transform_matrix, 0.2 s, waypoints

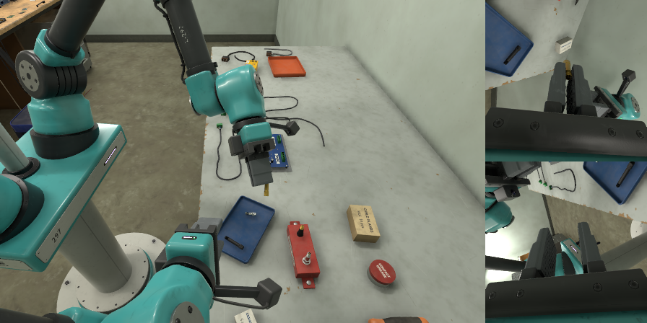R 556 -237 186, 7 88 -47, 9 -48 -87, 30. L 633 -94 172, 29 -71 -64, 26 -59 77, 7. Camera 623 -451 565, -6 71 -70, 100 10 2
right matrix: 0.994 0.089 0.067 0.556 -0.016 -0.476 0.879 -0.237 0.110 -0.875 -0.472 0.186; gripper: 0.030
left matrix: 0.920 0.261 0.291 0.633 0.391 -0.586 -0.710 -0.094 -0.015 0.767 -0.641 0.172; gripper: 0.007

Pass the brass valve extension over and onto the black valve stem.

right matrix: 0.982 0.070 0.177 0.531 -0.102 -0.593 0.799 -0.254 0.160 -0.802 -0.575 0.194
left matrix: 0.833 0.395 0.387 0.655 0.552 -0.635 -0.540 -0.101 0.032 0.663 -0.748 0.172; gripper: 0.000
